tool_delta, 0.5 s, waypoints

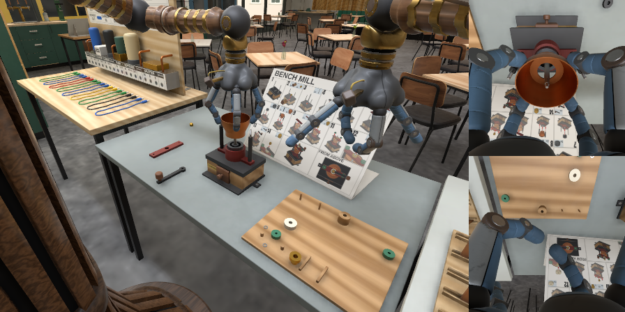R 272 294 524, 0 100 0, -6 0 100, 18, tips 0 -19 163, 146 0 157, 0 19 162, -146 0 158. L 3 340 793, 0 100 0, -100 0 -5, 89, tips 0 54 179, 54 0 179, 0 -55 179, -54 0 179. Base. Camera 1343, 0 52 85, 100 0 0

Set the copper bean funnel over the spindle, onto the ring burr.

R500500500500500500501t500500500i500500500m500500500r500500500 L500500547501500500485t500484495i477499493m500523493r522502493 B500500500
